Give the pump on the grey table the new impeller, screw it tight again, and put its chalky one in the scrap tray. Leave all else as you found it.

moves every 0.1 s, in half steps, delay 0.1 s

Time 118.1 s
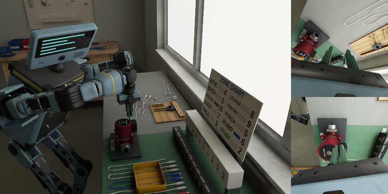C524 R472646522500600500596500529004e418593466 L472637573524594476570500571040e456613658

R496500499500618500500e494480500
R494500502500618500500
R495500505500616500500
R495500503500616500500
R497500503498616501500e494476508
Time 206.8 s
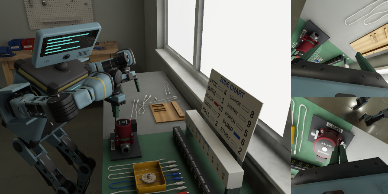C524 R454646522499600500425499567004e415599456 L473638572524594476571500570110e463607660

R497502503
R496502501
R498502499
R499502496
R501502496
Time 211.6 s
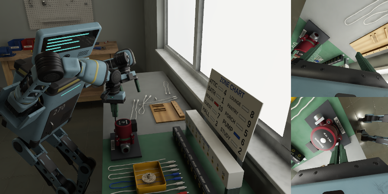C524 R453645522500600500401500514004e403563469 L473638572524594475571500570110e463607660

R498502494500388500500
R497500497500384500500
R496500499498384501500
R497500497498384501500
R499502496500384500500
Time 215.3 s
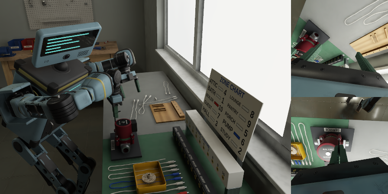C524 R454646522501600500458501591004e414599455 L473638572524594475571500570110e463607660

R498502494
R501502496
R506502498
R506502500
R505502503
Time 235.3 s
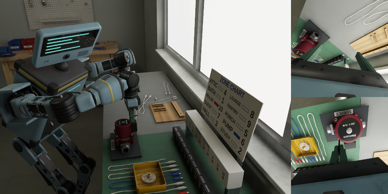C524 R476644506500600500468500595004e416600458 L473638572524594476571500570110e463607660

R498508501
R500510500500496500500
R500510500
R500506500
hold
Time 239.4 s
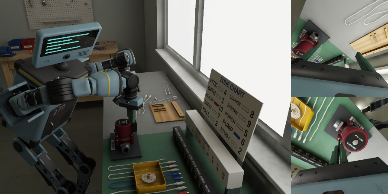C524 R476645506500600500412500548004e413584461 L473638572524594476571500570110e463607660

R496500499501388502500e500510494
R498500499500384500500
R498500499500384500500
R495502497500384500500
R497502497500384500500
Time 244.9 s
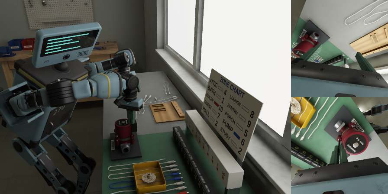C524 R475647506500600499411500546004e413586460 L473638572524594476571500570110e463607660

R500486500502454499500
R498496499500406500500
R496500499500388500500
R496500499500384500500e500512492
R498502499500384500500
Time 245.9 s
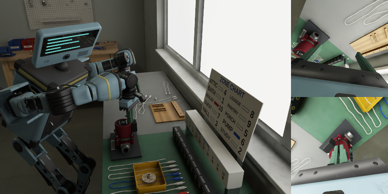C524 R474645505500600500470500404004e414592457 L473638572524594476571500570110e463607660

R501500496500384500500
R501500496500384500500
R501502498500382500500
R501502498500382500500
R501502498500382500500
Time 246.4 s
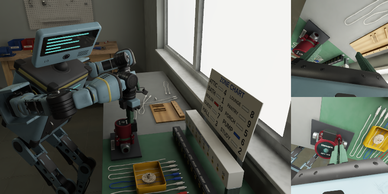C524 R474645505500600500572500431004e414596456 L473638572524594476571500570110e463607660

R504500499500384500500e502508501
R504500501500384500500
R504500501501382502500
R502500501501384502500
R502500501500384500500e500504500
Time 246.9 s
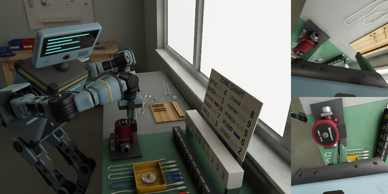C524 R475645504500600500594500534004e415599456 L473638572524594476571500570110e463607660

R502500501500384500500
R503500503500384500500
R501502504500382500500
R501500502500390500500
R501502502501434502500
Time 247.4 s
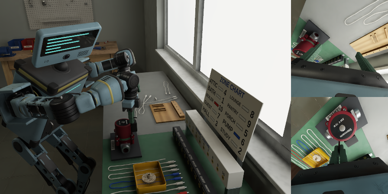C524 R476645505500600500512500599004e416601457 L473638572524594475571500570110e463607660

R501504502501476502500
R500510500
R500512500
hold
hold
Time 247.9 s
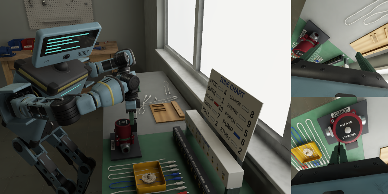C524 R476647505500600500493500600004e416603457 L473638572524594476571500570110e463607660

R499502498500548500500
R499502496500598500500e497490495
R499502496500616500500
R499502496500618500500
R497502497500616500500
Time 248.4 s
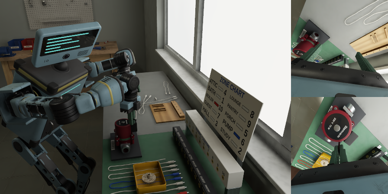C524 R476647505500600500558500581004e416601457 L473638572524594475571500570110e463606660

R498500499500616500500
R498500499498616501500e496486499
R496500501498616501500
R496500501498616499500
R496500501499616498500
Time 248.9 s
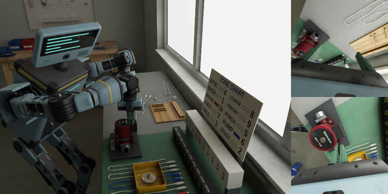C524 R475647504500600500599500485004e415599456 L473638572524594476571500570110e463607660

R496500501500616500500
R499500502500616500500e499488502
R499500504500616500500
R499500504499618498500
R499500504499618498500e496484501
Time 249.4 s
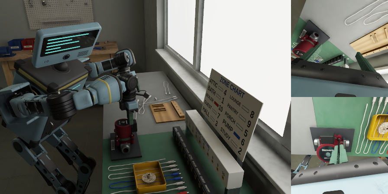C524 R474647505500600500531500405004e414596456 L473638572524594476571500570110e463607660

R501500504500616500500
R503500503500616500500
R503500503500616500500
R503500503499618498500e498480507
R505500503499618498500
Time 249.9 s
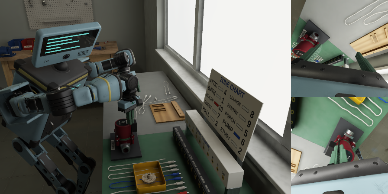C524 R474647506500600500429500430004e414593457 L473638572524594476571500570110e463607660

R505500503500616500500
R504500501500618500500
R504500501499616498500
R504498501499608498500
R504490499501568498500
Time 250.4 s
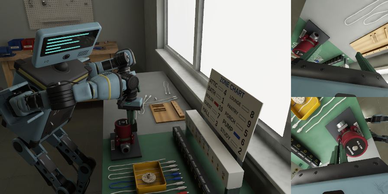C524 R475647506500600499405500531004e414589459 L473638572524594476571500570110e463607660

R502484499502516499500
R501486502502454499500
R496496501500406500500e501506498
R496500499498388501500
R496500499500386500500
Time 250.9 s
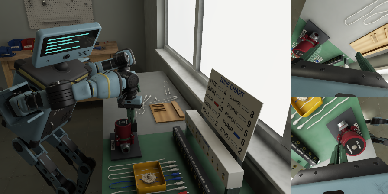C524 R475645506500600500400500504004e413588459 L473638572524594476571500570110e463607660

R496500499500384500500
R497502497500384500500
R497500497500384500500
R497500497500382500500
R499500496500382500500e498508494
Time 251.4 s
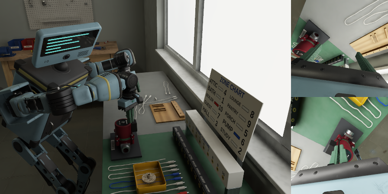C524 R474645506500600500450500413004e414592457 L473638572524594475571500570110e463607660

R499502496500384500500
R501502498500384500500
R501502496500382500500
R501500496500384500500
R501500498500384500500
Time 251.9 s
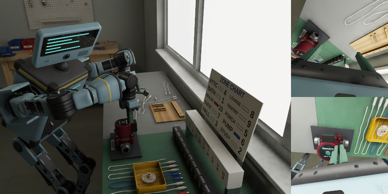C524 R474645505500600500556500417004e414596456 L473638572524594475571500570110e463607660

R504500499500384500500e502508501
R504500499501382502500
R504500499501382502500
R504500501500384500500
R504502501500384500500e503504503
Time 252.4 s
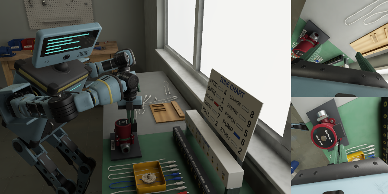C524 R475645504500600500599500513004e415599456 L473638572524594476571500570110e463607660

R502502501500384500500
R502500501500382500500
R501500504500382500500
R501500504500384500500
R501502504501392502500
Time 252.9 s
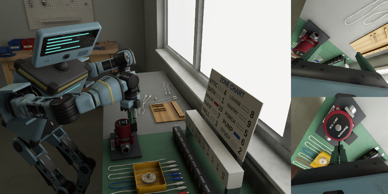C524 R476645505500600500533500594004e416601457 L473638572524594476571500570110e463607660

R501502502501432502500
R500504500500476500500
R500508500
R500510500
R500508500
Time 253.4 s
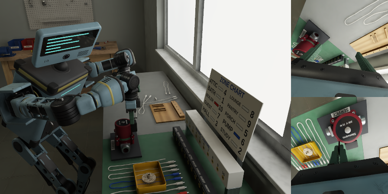C524 R476647505500600500492500600004e416603457 L473638572524594476571500570110e463607660

hold
hold
R499502498500548500500
R499502496500598500500e497488495
R499502496500616500500
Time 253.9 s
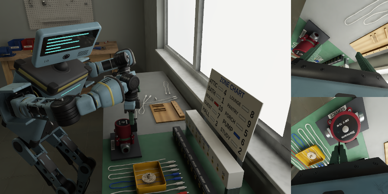C524 R476647505500600500517500599004e416603457 L473638572524594475571500570110e463607660

R499502496500616500500
R497502497500616500500
R497502497500618500500
R498500499498618501500
R496500499498616501500
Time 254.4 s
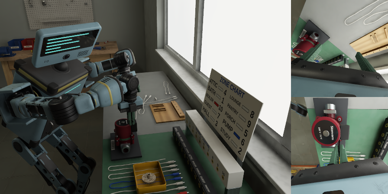C524 R475647504500600501596500528004e415601456 L473638572524594475571500570110e463607660

R496500501498614499500e493486496
R496500501499612498500
R498500501500612500500
R499500502500616500500
R499500502498616501500
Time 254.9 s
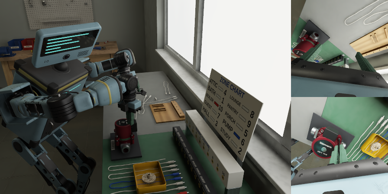C524 R474647504500600500570500429004e414599455 L473638572524594476571500570110e463607660

R499500504498616501500e497484503
R499500504499616498500
R501500504499618498500
R503500503500618500500
R503500503500616500500
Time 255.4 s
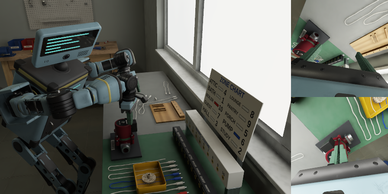C524 R474647505500600500468500405004e414595456 L473638572524594475571500570110e463607660

R503500503499616498500e497482505
R505500503499618498500
R505500503499616498500
R504500501500616500500
R506500500500616500500
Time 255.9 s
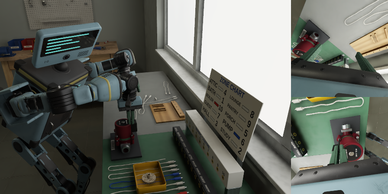C524 R475647506500600500401500486004e414592458 L473638572524594476571500570110e463607660

R504498499499612498500e498480507
R502492499499572498500
R502484499500522500500
R500488500500460500500
R498494501500410500500
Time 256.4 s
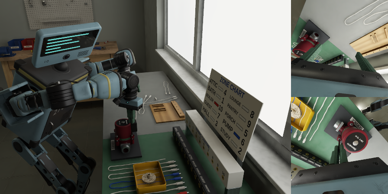C524 R476645506500600500410500545004e414588460 L473638572524594475571500570110e463607660

R496500501500388500500
R496500499500384500500
R496500499500384500500
R495502497500384500500
R497502497500384500500e498510492
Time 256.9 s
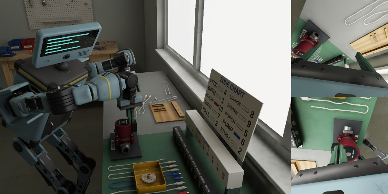C524 R474645506500600500417500444004e414592458 L473638572524594475571500570110e463607660

R499500496500384500500
R499500496500382500500
R499500496501384502500
R499500496500384500500
R501502498500382500500
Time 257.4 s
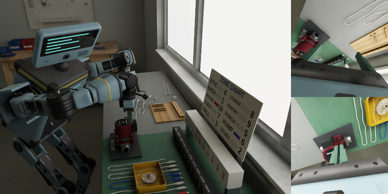C524 R474645505500600500512500401004e414596456 L473638572524594476571500570110e463607660

R503502497500382500500e502504501
R503500497500384500500
R501500498500386500500
R502500499501386502500
R504500499501386502500
